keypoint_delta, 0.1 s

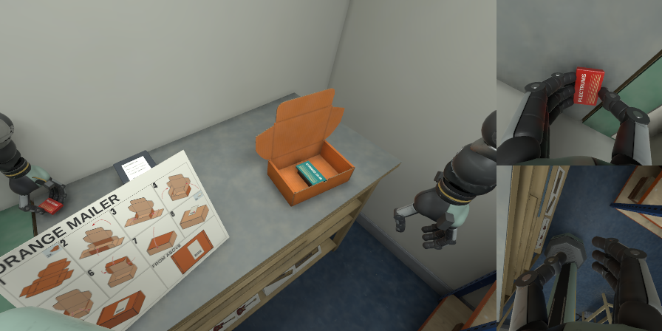R 405 541 284, -1 100 -3, 92 0 -40, 40, tips 0 -30 145, 23 28 146, 0 28 146, -23 28 146. L -643 658 454, 1 100 0, -38 1 -93, 34, tips 0 38 144, 23 -13 146, 0 -13 146, -23 -14 145. Base. Camera 685, 0 73 68, 100 0 0

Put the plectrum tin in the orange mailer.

R499499499496500503505500499i500500500m500500500r500500500 L510460500507501516497500489t500473493i500513495m500513495r500512495 B500500500
